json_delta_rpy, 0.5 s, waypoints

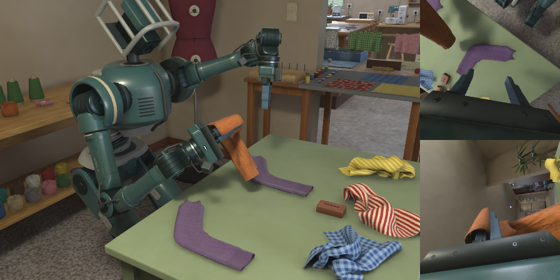R 527 -151 1019, 57 68 46, 26 38 -88, 4. L 500 93 1008, 7 -20 -98, -33 92 -21, 70. Base. Camera 1035 -1054 1362, -51 78 -35, 84 54 -2

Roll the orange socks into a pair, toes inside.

{"right": {"position": {"x": -5.8, "y": 2.0, "z": 27.8}, "rotation": {"roll": 8.1, "pitch": -4.8, "yaw": -0.9}, "grip": 0.00}, "left": {"position": {"x": -0.4, "y": 0.0, "z": 0.3}}, "base": {"forward": -0.1, "left": -0.1, "turn_left": 0.0}}
